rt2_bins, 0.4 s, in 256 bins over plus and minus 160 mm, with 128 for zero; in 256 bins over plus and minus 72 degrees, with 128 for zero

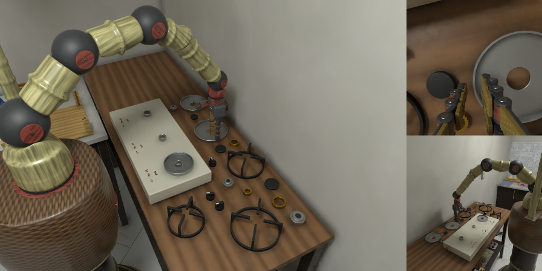R 658 311 52, 0 -1 -100, -2 100 -1, 21. Base. Camera 310 -748 1008, 20 73 -66, 96 -27 -1

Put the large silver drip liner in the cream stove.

0 127 128 109 128 128 128 214 128 128 128
